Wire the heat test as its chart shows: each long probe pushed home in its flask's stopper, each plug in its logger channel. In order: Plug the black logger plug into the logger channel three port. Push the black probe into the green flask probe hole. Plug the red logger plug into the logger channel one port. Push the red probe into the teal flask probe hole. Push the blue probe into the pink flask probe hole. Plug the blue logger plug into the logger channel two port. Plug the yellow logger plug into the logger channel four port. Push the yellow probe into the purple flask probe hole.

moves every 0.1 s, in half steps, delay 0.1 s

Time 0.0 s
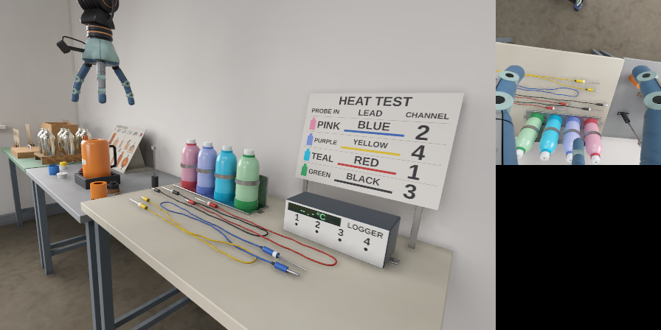C512 R399500436499600501456499590142t500418647i571541647m429541647e369412359

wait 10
B504498503
B514493511
B527487522
B540482532
B549478539
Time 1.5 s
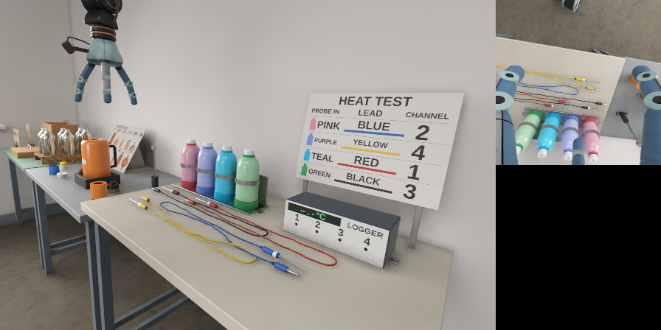C512 R402500438500600501452499588142t500418647i571541647m429541647e374412359

B554476543
B554476543
B550478539
B542482533
B530487525
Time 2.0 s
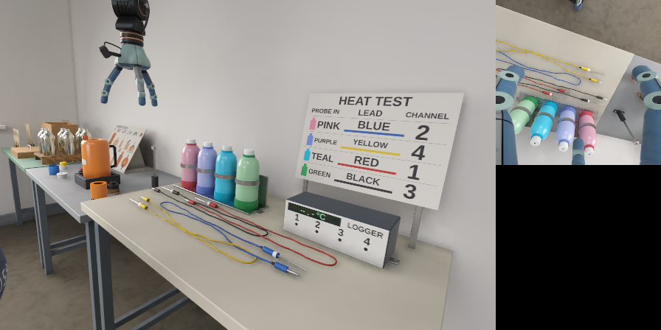C512 R417500447499600500440499580142t500418647i571541647m429541647e400412364

B517492514
hold
hold
hold
hold
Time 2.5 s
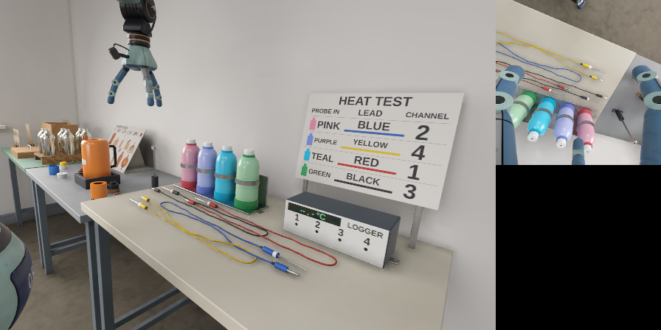C512 R419500449499600500437499577142t500418647i571541647m429541647e407412367

hold
hold
hold
R506502504500492500500t500504500i496498500m504498500
R514506511500482500500t500512500i490494500m510494500
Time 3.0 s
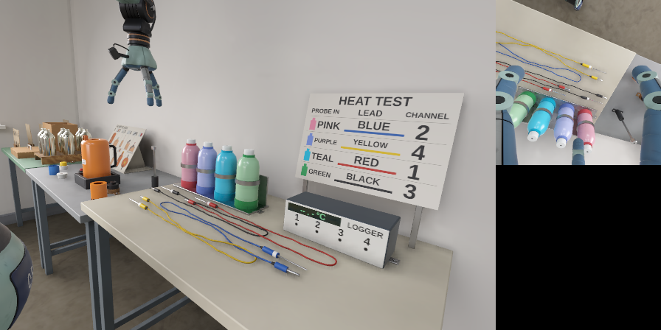C512 R419500449499600500436499577142t500418647i571541647m429541647e407412367

R521522517498470502500i490494500m510494500
R527538521498460502500t500510499i491495499m509495499
R535556528498450502500t500507500i491495500m509495500
R541568532500442504500t500506500i490495500m510495500
R541574534502440504500t500505500i490494500m510494500
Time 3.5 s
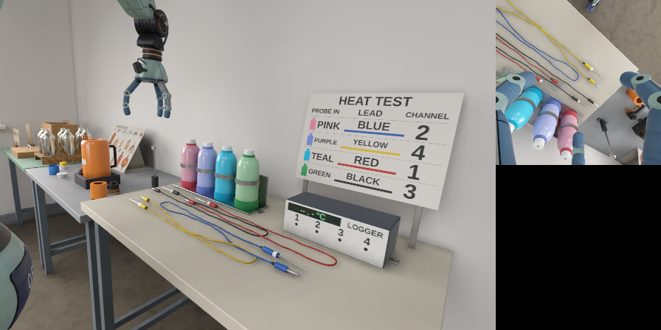C512 R426510455497600498413499550115t500434647i556532647m444532647e410416375

R541576532502442502500t500506500i490494500m510494500
R539578530504442502500t500507500i490494500m510494500
R539580530504442502500t500508500i490494500m510494500
R541582532506442500500t500508500i490494497m510494497
R539584530506442500500t500509500i490494492m510494492
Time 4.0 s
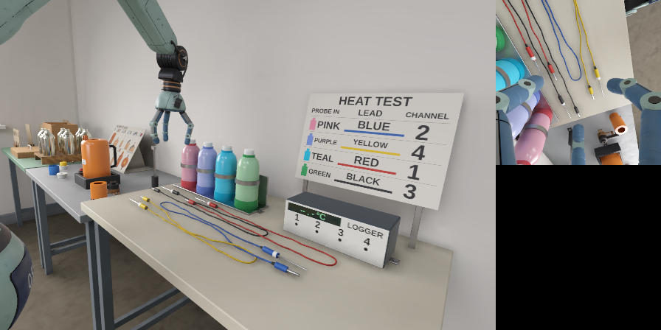C512 R437531464495600498400495496085t500444647i541524647m459524647e418427389

R537586530508442500500t500509500i490494489m510494489
R539590530508442500500t500509499i490494489m510494489
R537592530508444498500t500512493i490494493m510494493
R535592528510448496500t500512489i491495496m509495496
R529586523508456496500t500512487i498499498m502499498
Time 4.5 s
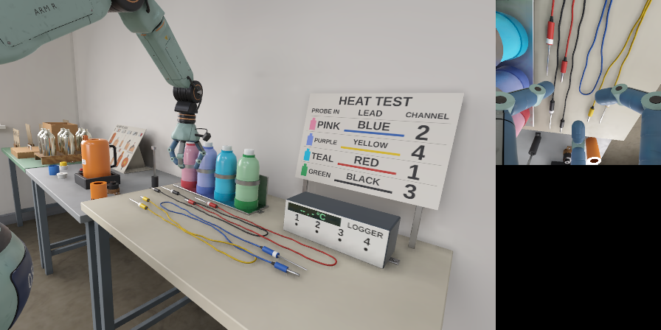C512 R447555472495600502416497446050t500459643i526515634m474515634e426443401

R523574517506464496500t500511492i497498499m503498499
R515562513506474498500t500509496i498499500
R510550508504484498500t500507499
R506534504504492498500t500496503i497498499m503498499
R502522502t500502499i488494493m512494494
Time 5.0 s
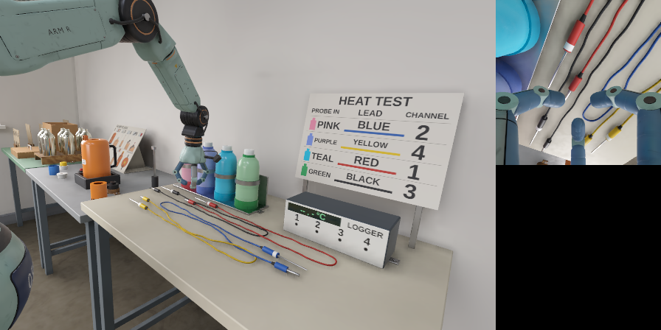C512 R452573476496600505433501426034t500474633i521512633m478512632e430456408

Rt500502499i500501500m500500501
R500502500500500500500i502502501m498502501
Rm494503503
hold
Rt500502503i492495502m508495502
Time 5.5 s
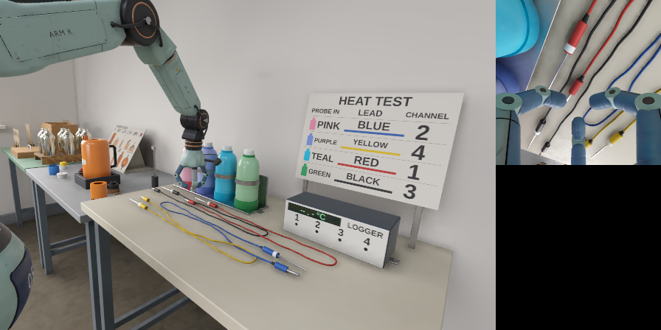C512 R453575476496600506433502425032t500475632i520512632m480512632e431458409

Rt500502504i492495503m508496503
Rm508496502
Rt500500502i492495502m508495502
Ri492495501m508495501
Rt500499501i492495501m508495501
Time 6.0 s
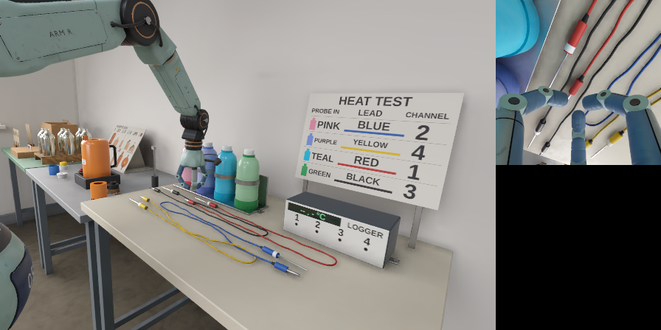C512 R453575476496600506433502426017t500477637i511507636m489506636e431458409

Ri492495501m508495501
Rt500499501i493496501m507496501
Rt500499501i496498502m504498502
Rt500499501i498500503m502500503
Rt500500502i499502504m501502504
Rt500500502i500502504m500502504
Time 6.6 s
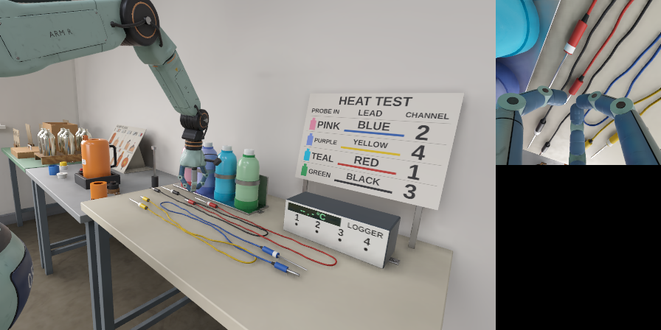C512 R453575476496600506433502426010t500475638i507502642m493502642e431458409

Rt500499502i502502504m498503504
R500502500t500496503
R498506498t500491506m499501501
R498510496
R496516494t500494504
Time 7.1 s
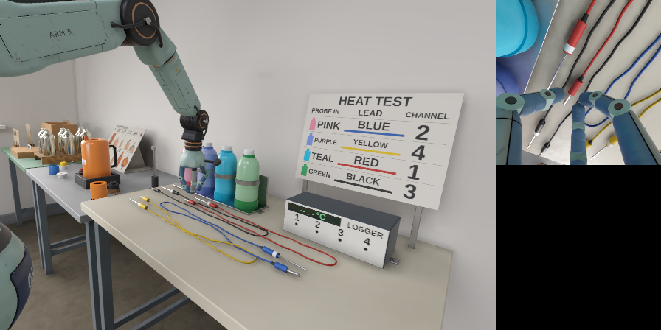C512 R452575475496600506433502426018t500470644i509505647m491505647e431458409

R496522494
R496530494500502500500
R498534494
R500530496
R500522500
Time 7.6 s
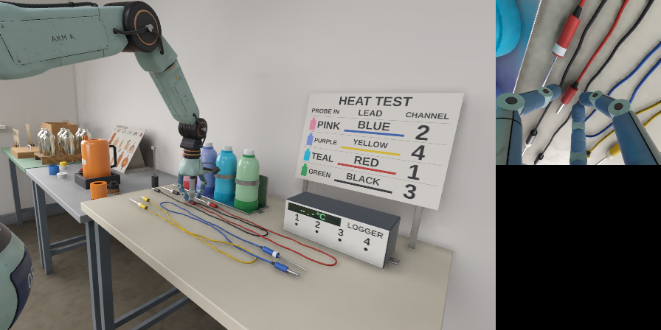C512 R452583474496600506433502426020t500466647i509505647m491505647e431461410

R498516500
R500510500
R500504500
hold
hold
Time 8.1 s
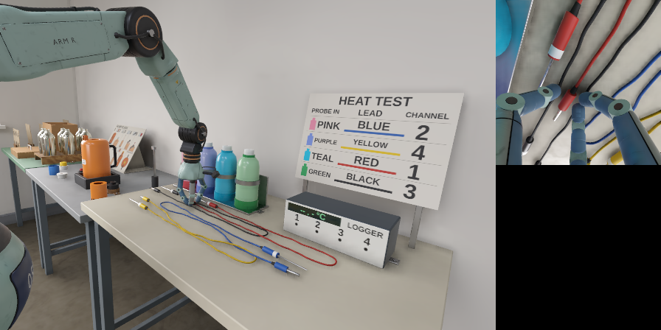C512 R452586474496600506433502426020t500466647i508504646m491505647e432463411

hold
R500504502
hold
R500504500
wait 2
R500504502t500510500i499500501m502499500
Rt500515501
Rt500515501
Rt500513499
Rt500513498
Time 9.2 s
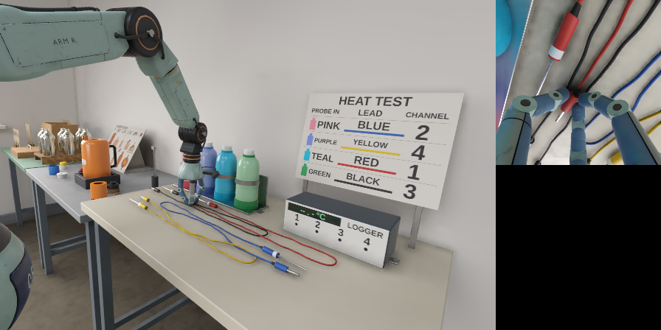C512 R452585474496600506433502426010t500479648i507504647m492505647e432463411

Rt500518495i500499500m502498499
Rt500521493i499497500m502497499
Rt500524490i499495499m503494498
Rt500524487i499492498m503490496
Rt500523485i499488497m504486495
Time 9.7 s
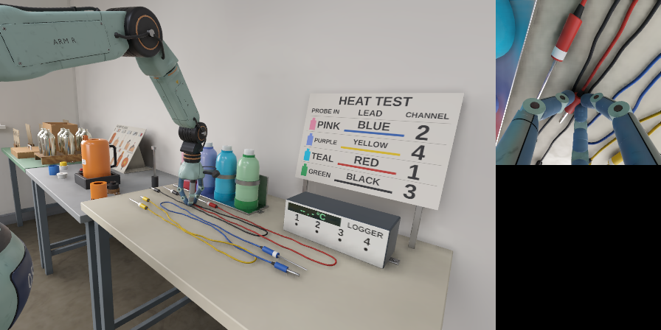C512 R452585474496600506433502426008t500486649i507508648m493509648e432463411

hold
hold
R498504498
R502488496500502500500
R508468492500504500500t500497501i499494498m501494498
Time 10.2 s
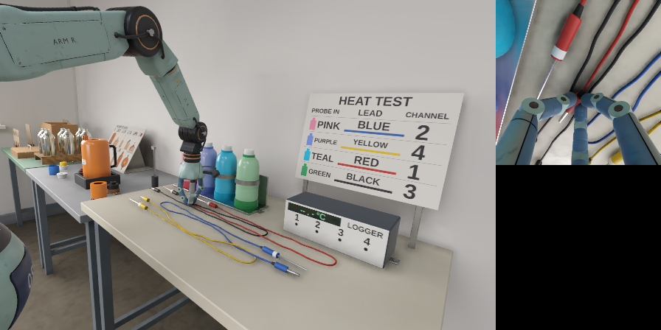C512 R452585474496600506433502426004t500492644i508507648m492508648e432463411

R521452481498512502500t500487506i496494497m502491497
R534444463498522502500t500488506i497499499m501498499
R548450446496532502500t500495502i498501500m501501500
R536472459496524502500t500502499
R513492487
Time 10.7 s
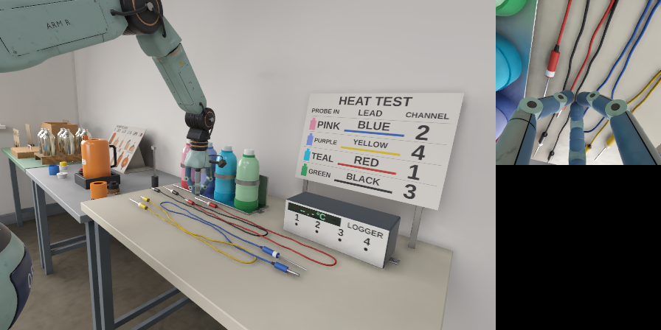C512 R460573465496600505420500440004t500485647i507503647m493502647e434453404

hold
R500500500500500500500
hold
hold
hold
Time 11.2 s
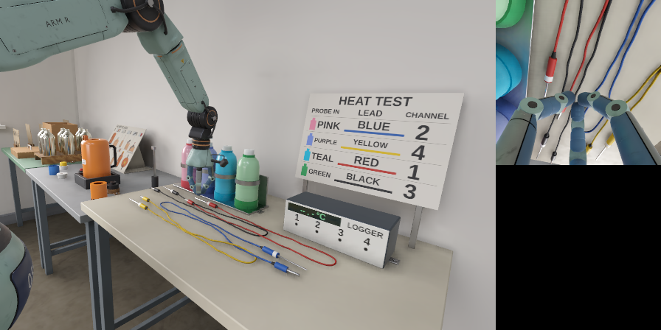C512 R461572464496600505419500441004t500486647i507503647m492503647e435452403

hold
R498498500i501501499m499501499
R492488498t500495493i514509485m487509485
R484474497500498500500t500490486i513508486
R473464513502492498500t500490487i513508488
R467466533502486498500
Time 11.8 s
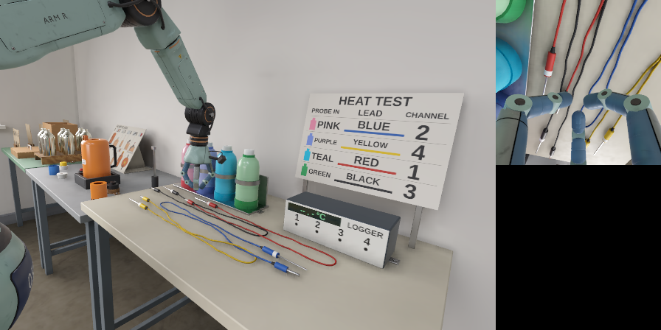C512 R458568464496600505420500440022t500480638i516509634m484510634e434449402

R466494547500484498500t500499496m497502500
R476524549500486500500t500499499i501501500
R486542535502492500500t500499501
R495542518502496500500t500499500
R498532506
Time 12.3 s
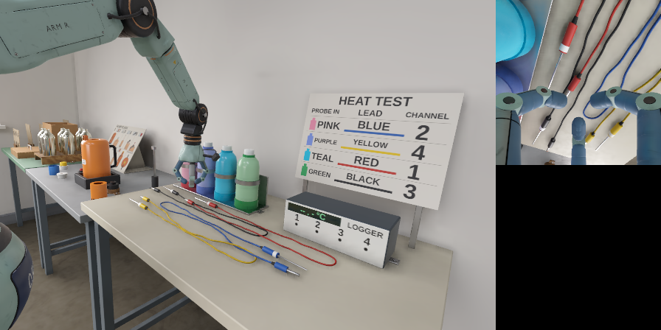C512 R452571475496600506427501432032t500476633i521512632m480512633e430454407

R498520500t500500499
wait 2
R500500500
hold
Rt500501504i492495503m508495503
hold
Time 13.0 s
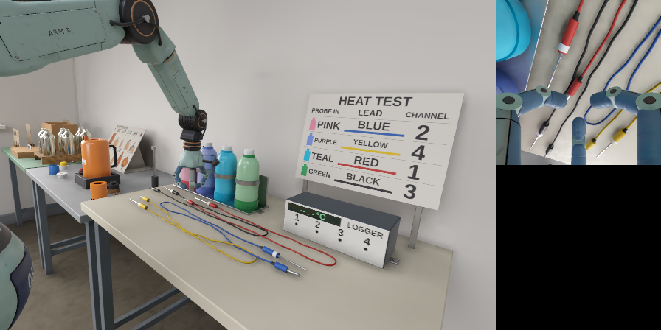C512 R452575475496600506427501431032t500476632i521512632m480512633e430457409

Ri492495502
Rt500501502i492495502m508495502
Rt500500501i492495501m508495501
Rt500500501i492495501m508495501
Rt500499501i492495500m508495500
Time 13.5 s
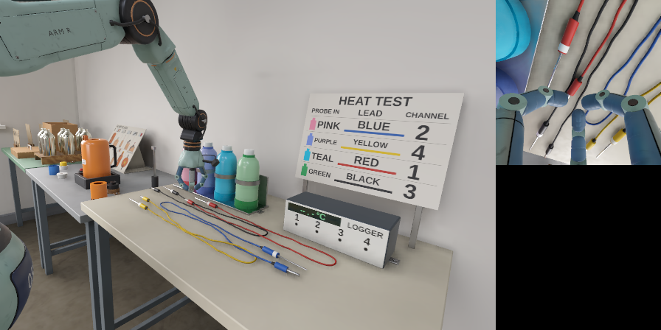C512 R452575475496600506427501431015t500477637i510506637m490506637e430457409

Ri493496501m506496501
Rt500499501i495498502m504498502
Rt500499501i497500503m502500503
Ri500502504m501502504
Rt500499502i501502504m500502504
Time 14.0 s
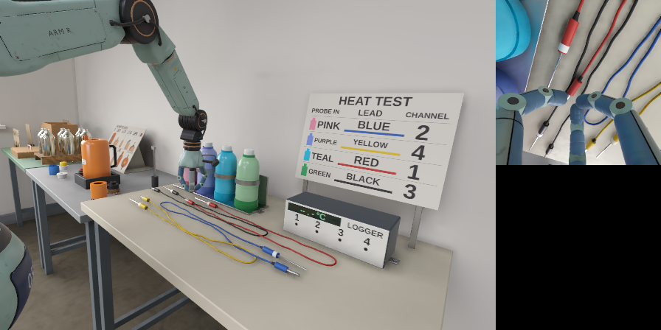C512 R452575475496600506427501431009t500476638i506502642m493502642e430457409

Rt500499502i502502504m499502504
Rt500497504m499501502
R500506498t500491506i501501501
R498510498t500492506
R496516496
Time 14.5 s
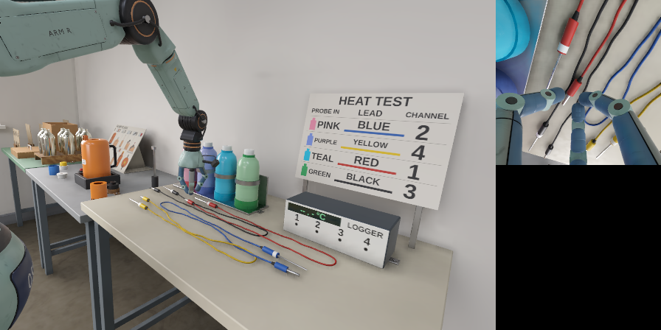C512 R452576475496600506427501431017t500470644i509504646m492505647e430457409

R496522496500502498500
R496530496
R496532496
R498528498
R500522500
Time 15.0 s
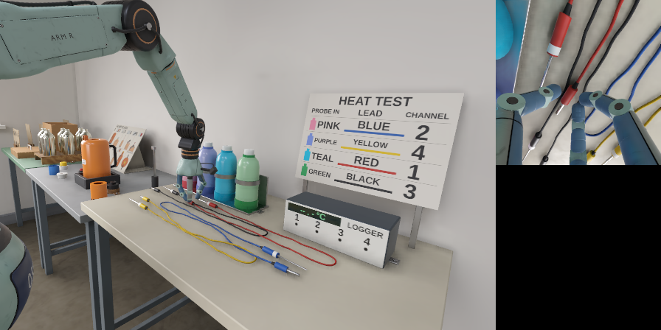C512 R451583473497600506427502432019t500466647i509505646m492505647e431460410

R500516500
R500510500
R500504500
hold
hold
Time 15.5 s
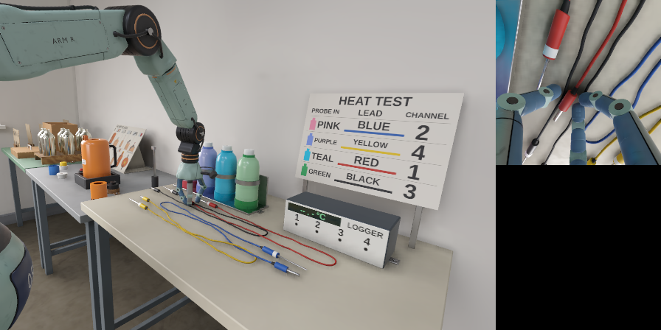C512 R451586473497600506427502432019t500466647i508505646m492505647e431463411

R500504500
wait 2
Rt500510500i499499501m502500500
Rt500515501
Rt500515501
Rt500514499
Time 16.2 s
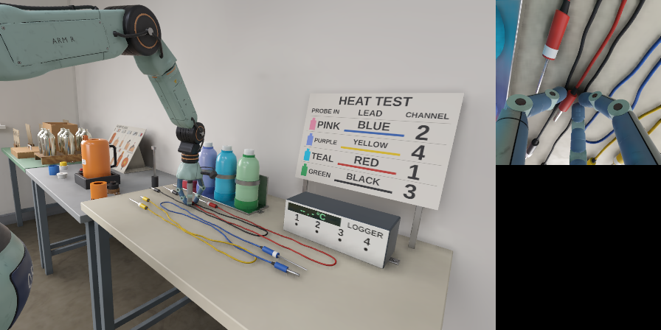C512 R451585473497600506427502432012t500477648i508504646m492504647e431463411

Rt500513497m502499499
Rt500517495i499499500m503498499
R498506500t500520493i498497500m504496498
Rt500522490i498495499m504493497
Rt500522487i498492498m505489495
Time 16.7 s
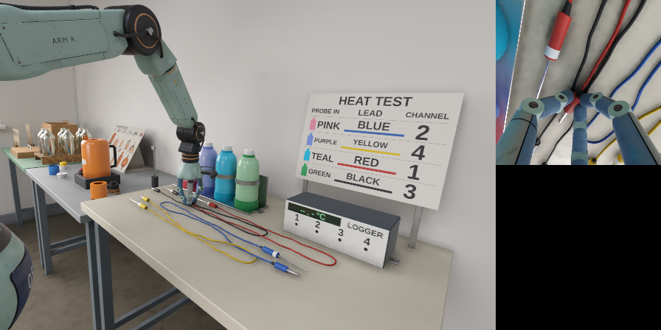C512 R451585474498600506427503432008t500485649i507507647m492508648e431462411

Rt500521486i497488497m505486494
hold
hold
R498504498
R502486496500502502500
